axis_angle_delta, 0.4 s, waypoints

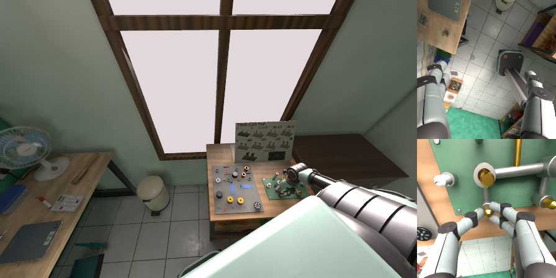R 243 -575 53, -3 -5 -100, -44 -90 6, 7, tips 0 -12 146, 12 12 147, -12 12 147. L 389 452 521, 1 -1 -100, 0 -100 1, 126, tips 0 75 145, 12 -74 147, -12 -74 147. Base. Head -26 46. Camera 125 -35 862, 63 -30 -72, -43 -90 0

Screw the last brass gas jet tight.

right position: 0.1 -0.1 0.0; rotation: 0.00 -0.03 -1.00 13.4; gripper: 0.0; thumb: 0.0 1.9 -0.9; index: 0.0 -1.6 -0.6; middle: 0.0 -1.4 -0.6
left position: 0.0 0.0 0.0; rotation: -0.23 -0.97 0.03 0.1
base: 0.0 0.0 0.0
